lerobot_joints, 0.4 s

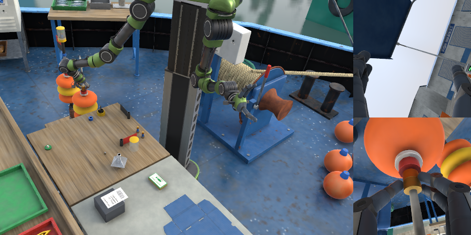R joints 76 27 42 -16 -108 16, 104 -683 901, -41 -14 -90, 15 -98 9, 23, tips 0 -22 144, 12 18 146, -12 18 146. L joints 44 -20 141 1 -35 -1, 403 521 1432, 59 55 59, 43 40 -81, 126, tips 0 75 145, 12 -74 147, -12 -74 147. Torso joints 838. Base. Camera 1544 608 2178, -73 -28 -63, -42 90 10
{"right_j1.pos": 75.8, "right_j2.pos": 27.2, "right_j3.pos": 42.5, "right_j4.pos": -16.5, "right_j5.pos": -107.9, "right_j6.pos": 16.4, "right_grip.pos": 18, "right_thumb_x.pos": 0.0, "right_thumb_y.pos": -22.1, "right_thumb_z.pos": 144.5, "right_index_x.pos": 11.5, "right_index_y.pos": 17.7, "right_index_z.pos": 145.6, "right_middle_x.pos": -11.5, "right_middle_y.pos": 18.1, "right_middle_z.pos": 146.0, "left_j1.pos": 43.5, "left_j2.pos": -20.3, "left_j3.pos": 140.9, "left_j4.pos": 0.8, "left_j5.pos": -34.8, "left_j6.pos": -0.7, "left_grip.pos": 100, "left_thumb_x.pos": 0.0, "left_thumb_y.pos": 75.2, "left_thumb_z.pos": 145.4, "left_index_x.pos": 11.5, "left_index_y.pos": -74.1, "left_index_z.pos": 146.5, "left_middle_x.pos": -11.5, "left_middle_y.pos": -74.1, "left_middle_z.pos": 146.5, "t1.pos": 838.2, "forward.pos": 0.0, "left.pos": 0.0, "turn_left.pos": 0.0}

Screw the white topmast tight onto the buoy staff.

{"right_j1.pos": 75.0, "right_j2.pos": 22.6, "right_j3.pos": 50.1, "right_j4.pos": -22.4, "right_j5.pos": -107.2, "right_j6.pos": 5.7, "right_grip.pos": 19, "right_thumb_x.pos": 0.0, "right_thumb_y.pos": -21.2, "right_thumb_z.pos": 144.2, "right_index_x.pos": 11.5, "right_index_y.pos": 18.4, "right_index_z.pos": 145.4, "right_middle_x.pos": -11.5, "right_middle_y.pos": 18.6, "right_middle_z.pos": 145.7, "left_j1.pos": 43.6, "left_j2.pos": -20.2, "left_j3.pos": 140.9, "left_j4.pos": 0.8, "left_j5.pos": -34.9, "left_j6.pos": -0.7, "left_grip.pos": 100, "left_thumb_x.pos": 0.0, "left_thumb_y.pos": 75.2, "left_thumb_z.pos": 145.4, "left_index_x.pos": 11.5, "left_index_y.pos": -74.1, "left_index_z.pos": 146.5, "left_middle_x.pos": -11.5, "left_middle_y.pos": -74.1, "left_middle_z.pos": 146.5, "t1.pos": 838.2, "forward.pos": -0.2, "left.pos": -0.1, "turn_left.pos": 0.0}
